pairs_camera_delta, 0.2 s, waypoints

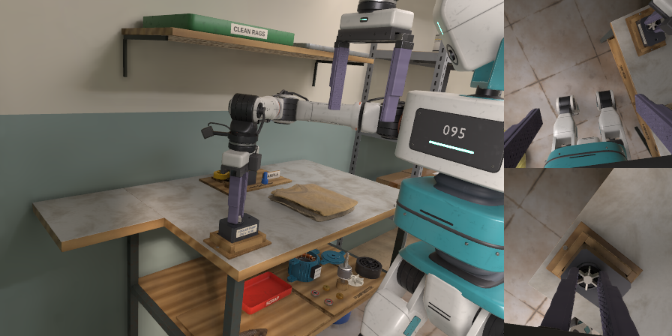R -39 114 873, -10 96 28, 31 -23 92, 27. L 199 -110 669, -9 96 27, -46 -28 84, 128. Base. Camera 431, 9 -96 -27

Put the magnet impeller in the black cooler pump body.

R: position x=+0 y=-1 z=+0 rotation rx=-0.5 ry=-0.1 rz=+0.1 grip=+10 | base forward=+0 left=+0 turn_left=+0.0
